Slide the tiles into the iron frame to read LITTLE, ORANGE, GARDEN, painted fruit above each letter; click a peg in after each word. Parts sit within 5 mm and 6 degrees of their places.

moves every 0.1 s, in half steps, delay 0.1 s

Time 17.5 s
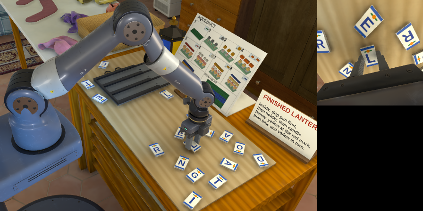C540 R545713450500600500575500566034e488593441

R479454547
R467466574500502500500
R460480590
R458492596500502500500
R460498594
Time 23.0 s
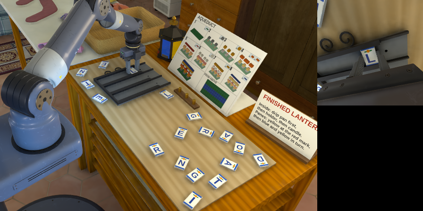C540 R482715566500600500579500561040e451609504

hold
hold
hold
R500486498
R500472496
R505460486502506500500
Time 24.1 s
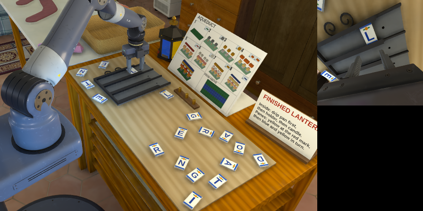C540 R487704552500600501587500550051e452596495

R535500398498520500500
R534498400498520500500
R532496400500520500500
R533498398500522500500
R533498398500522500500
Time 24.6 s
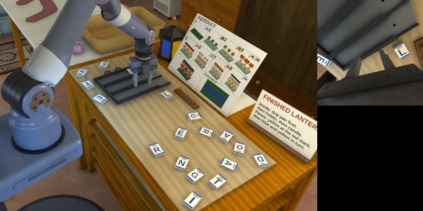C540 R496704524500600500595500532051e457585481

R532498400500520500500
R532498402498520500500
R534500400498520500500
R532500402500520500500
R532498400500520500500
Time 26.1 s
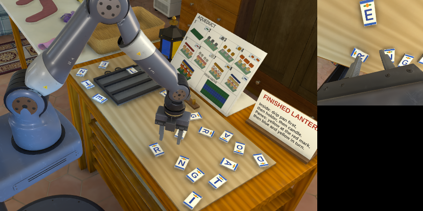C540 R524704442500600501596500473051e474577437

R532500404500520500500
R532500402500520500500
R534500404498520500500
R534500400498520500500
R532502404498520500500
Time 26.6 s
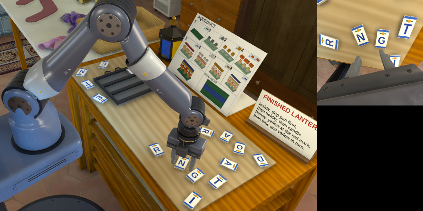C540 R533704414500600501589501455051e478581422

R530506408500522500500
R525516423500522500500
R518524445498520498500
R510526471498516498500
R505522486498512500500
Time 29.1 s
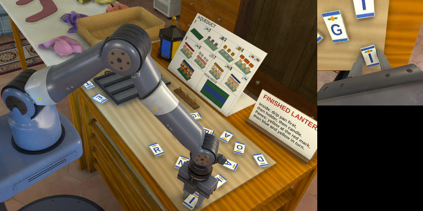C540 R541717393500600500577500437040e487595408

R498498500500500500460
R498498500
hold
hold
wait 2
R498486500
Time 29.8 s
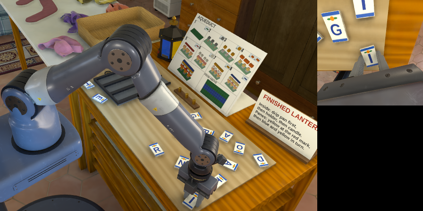C540 R541717393500600500577500437034e487595408

R498472502
R495458510500496498500
R492448524500490500500
R487450553500484500500
R477466581500482500500
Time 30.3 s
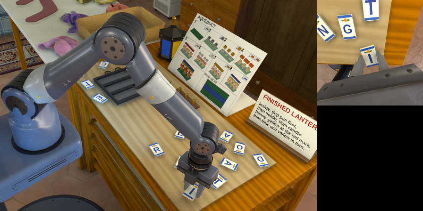C540 R539707396500600500581500441034e483589411

R472482598500480500500
R471494602502480500500
R471498602502480500500
R471500604502480500500
R471500604500480500500
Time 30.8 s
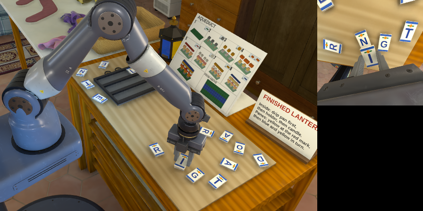C540 R532704424500600500590500457034e478581425

R471498604500480500500
R471498602502480500500
R471498604502478500500
R471498602500478500500
R472498600500480500500
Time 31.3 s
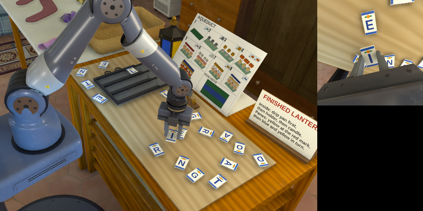C540 R525704453500600500597500476034e475579441

R471500602502480500500
R471500602502480500500
R471498604500480500500
R471498602500480500500
R473498603502480500500
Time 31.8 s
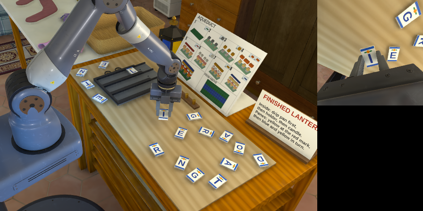C540 R517704482500600499600500495034e470579456

R471500602502480500500
R472500600502480500500
R474498601500480500500
R473498603500480500500
R471498602502480500500
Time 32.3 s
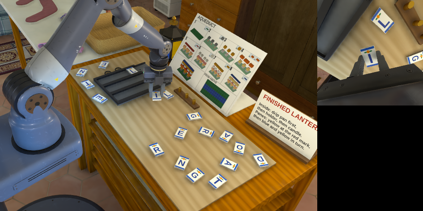C540 R510704511500600499599500515034e466584471

R472498600502480500500
R474498601502480500500
R473500605500478500500
R471500602500480500500
R472498600502480500500
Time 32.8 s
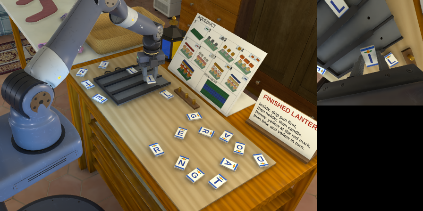C540 R502704540500600499594500534034e461593486

R474498601502480500500
R473500603502480500500
R474504599502480500500
R477512581502480500500
R482520563500480500500
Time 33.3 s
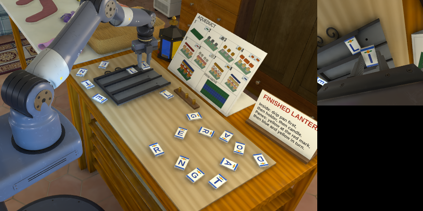C540 R495705568500600500586500552034e457608500

R490522537502484500500
R495522518502488500500
R500512504
R500506498500498500500
hold
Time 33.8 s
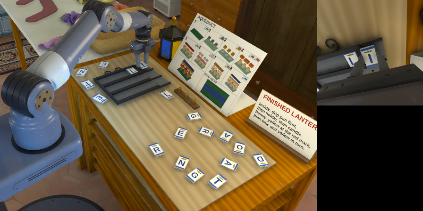C540 R492710576500600500579500561034e456620506

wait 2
R500498498
hold
R500502498
R500510496
R500514496
R500514498
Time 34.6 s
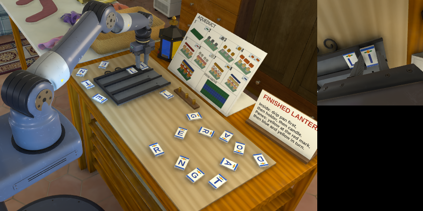C540 R492712575500600500579500561034e456621506

R500510498
R500506498
R496502494
R491498491
R481498483
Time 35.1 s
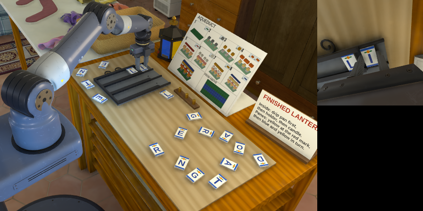C540 R492715575500600500579500561034e456622507

R471498476
R466498470
R462498468
R468498472
R477498481
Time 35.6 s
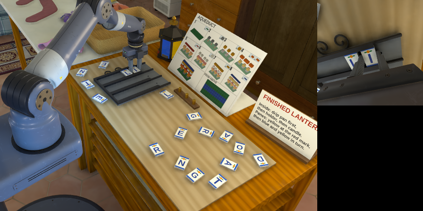C540 R484715568500600500579500561034e452612505

R489498489500500500510
R496498494500500500507
hold
hold
hold
hold
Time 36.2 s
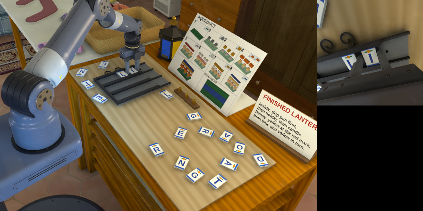C540 R481715567500600500579500561041e451609504

hold
hold
R502498496
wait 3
R500486498
R498472496
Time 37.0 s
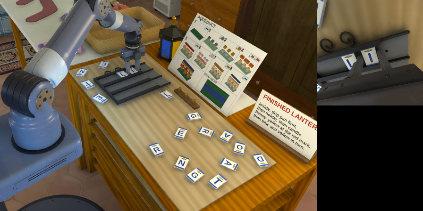C540 R482715566500600500579500561041e451609504

R489458491
R475454482500498500505
R450462467
R427476453
R413488446
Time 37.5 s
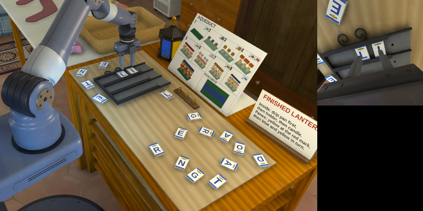C540 R473705561500600500579500562046e447598500

R411494444500498500500
R409498442
R410498440
R413500444500498500500
R415504447
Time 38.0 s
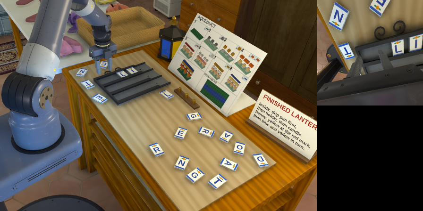C540 R449704547501600500578499562046e434584492

R431516456500498502500
R452524467
R471526480
R487522489
R496512496
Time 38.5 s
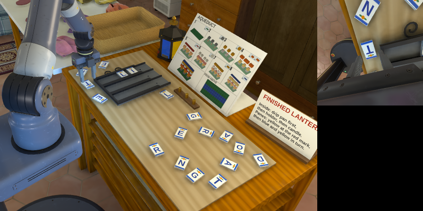C540 R434710538500600500577500563046e426581491

R500506498
hold
hold
hold
R496502502
R494506504
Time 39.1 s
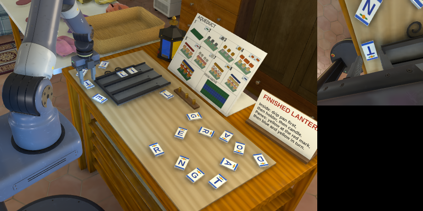C540 R434711538500600500577500563046e426582492

R494510504
R498514500
R500518498
R502518496500500500494
R502512498
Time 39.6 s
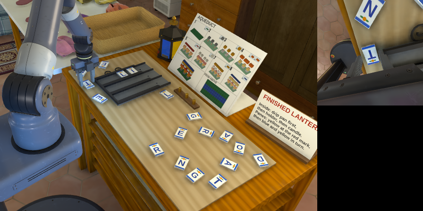C540 R433715539500600500577500563046e426584495

R500506498
hold
hold
R502498498500500500460
hold
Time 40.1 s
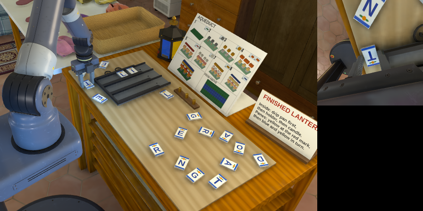C540 R433717539500600500577500563036e426586496

R500498498
hold
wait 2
R500486498
R502474498500502500500
R504464500502518500500
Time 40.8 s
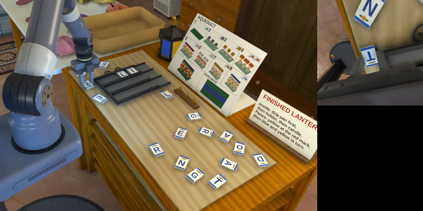C540 R433716539500600500577500563034e426585495

R510460503500540500500
R525458514500560500500
R545460525500574500500
R558474534500580500500
R566488540500582498500
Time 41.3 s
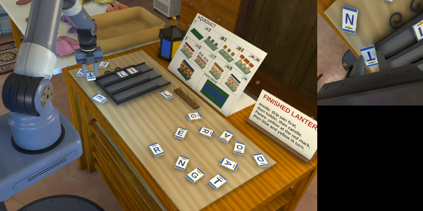C540 R439706542500600500597500525034e428581490

R569496542500584498500
R572498541500584500500
R570500540500582500500
R570498540500580498500
R570498540502582498500
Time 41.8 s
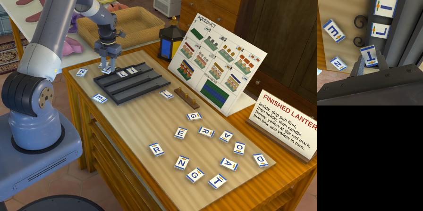C540 R457704554499600499586500449034e438588495

R568498540502582498500
R568498540500580498500
R570500540500582498500
R568502540502582498500
R566502538502580498500
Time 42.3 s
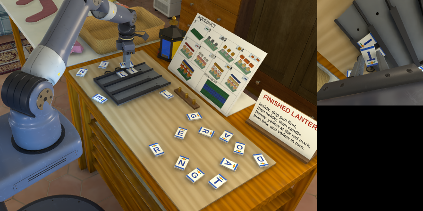C540 R477704566500600499524500403034e447600501

R558506534500582500500
R548514527500582500500
R533518518502582498500
R519520511502580498500
R510516505500564498500
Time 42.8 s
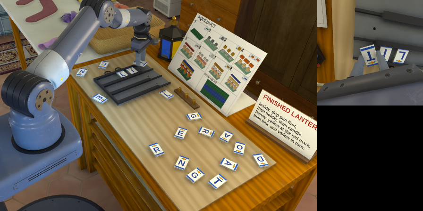C540 R491708574500600500449500414034e455616505

R504510500500546498500
R500504498500526500500
R500500498
R500500498
hold
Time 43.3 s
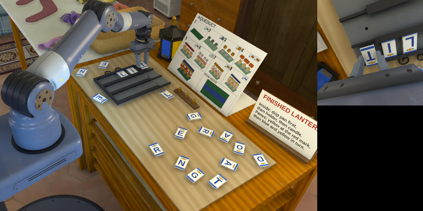C540 R493711575500600500421500439034e456620506

hold
R498504498
R498512498
R500514498
R500512498
R500506496
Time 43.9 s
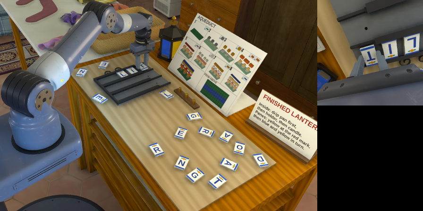C540 R492713575500600500421500438034e456621506

R498502496
R494500494
R487500489
R475498478
R466498472
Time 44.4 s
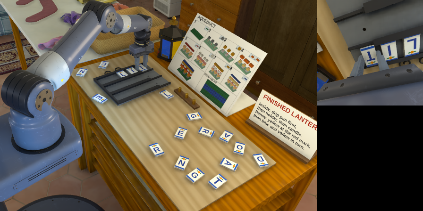C540 R491714574500600500421500438034e455620506

R464498468
R464498470
R473498476
R483498485500500500510
R493498492500502500507
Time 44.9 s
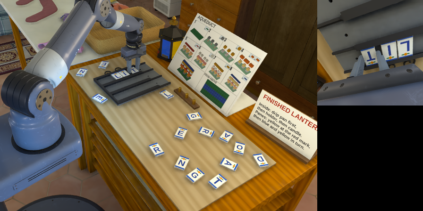C540 R482714567500600500421500438034e451609504

hold
R500498498500500500500
hold
hold
R500486498
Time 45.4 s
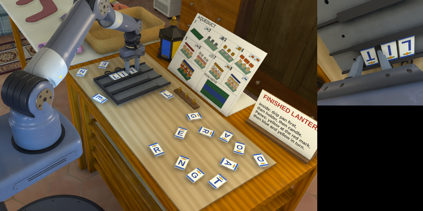C540 R481714567500600500421500439041e451608504

R502472496
R507460484500506500500
R516454469500512500510
R530462444500518500500
R541478420500522500500
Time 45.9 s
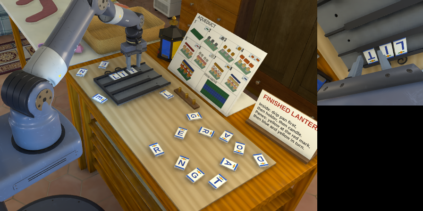C540 R484706562500600500417500444041e451602500

R546490407500524500500
R548496403500524500500
R550498403500524500500
R548498407500524500500
R548498403500524500500
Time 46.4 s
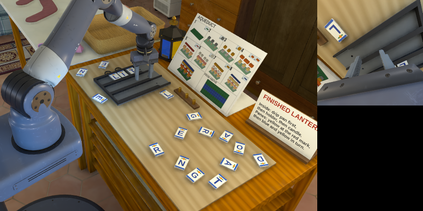C540 R497704537500600500407500464051e458591487

R548498403500524500500
R550498403500524500500
R548498407498524500500
R548500405498524500500
R548500407500524498500
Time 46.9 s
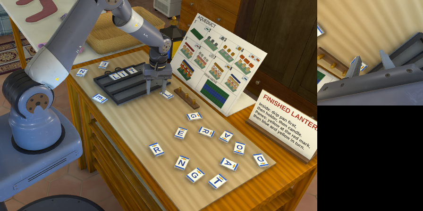C540 R509704513500600500401500485051e465585474

R548498405500524498500
R548498405498524500500
R550498405498524500500
R550498405500524500500
R548500405500524500500
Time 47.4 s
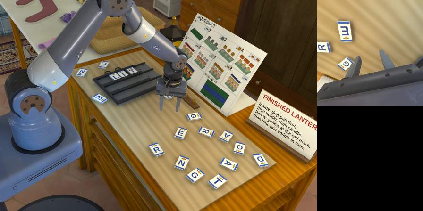C540 R525704485500600500401500510051e473583460

R548500407500524500500
R550500405500524500500
R548498405498524500500
R550498405498526500500
R550500405500526498500
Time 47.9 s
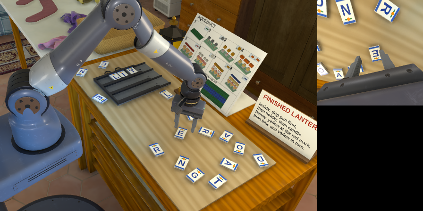C540 R538704459499600500406499533051e480585446

R548500405500524498500
R548498409498522500500
R548498407498524500500
R548500405500524500500
R548502405500524500500
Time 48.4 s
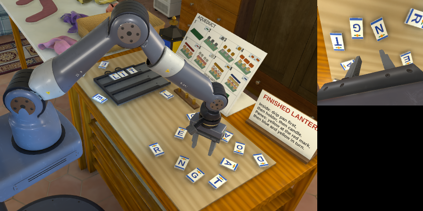C540 R552704432500600500416499554051e487590432

R548506411498524500500
R536516430498524498500
R527524446500524498500
R516526469500520500500
R507522486498514500500
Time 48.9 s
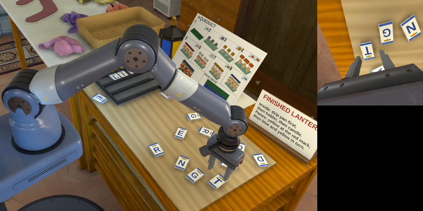C540 R563709412500600501430499571051e493601421

R500514496
R498506500500502498500
hold
hold
hold
hold
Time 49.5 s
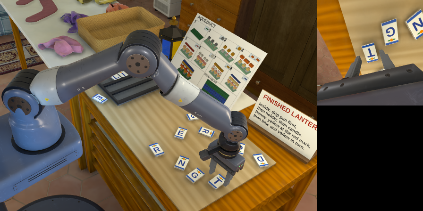C540 R563712411500600500434500575051e495603420

hold
R496498504
hold
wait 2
R500510498500502500500
R500522498500504500500
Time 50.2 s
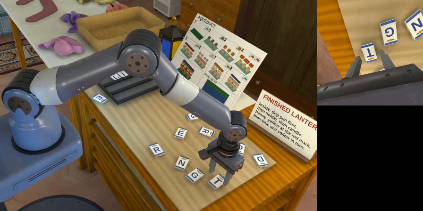C540 R563712412500600500434500575051e495603420

R498524498
R498520500500500500489
R498512500
R498506500
hold
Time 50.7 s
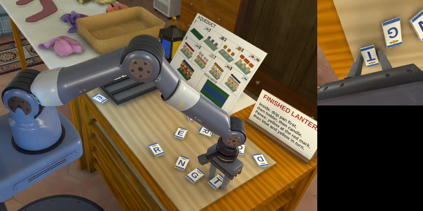C540 R563717411500600500435500576040e497607419

hold
R498498500500500500460
hold
hold
hold
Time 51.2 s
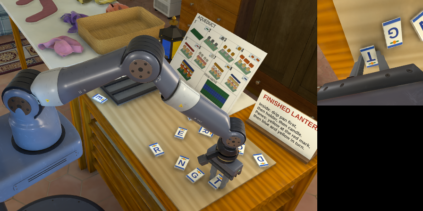C540 R563717411500600500435500576034e497607419

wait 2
R498486500
R498472502
R495456510500496500500
R491446521500488500500
R477452549500482500500
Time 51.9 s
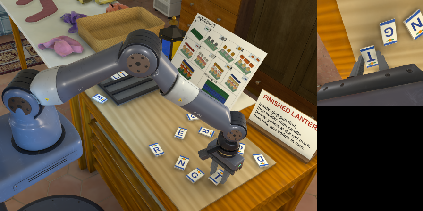C540 R562711413500600500433500574034e495603420

R463466578500478500500
R458480594500476500500
R456492599500474500500
R456498597500476500500
R454498599500476500500
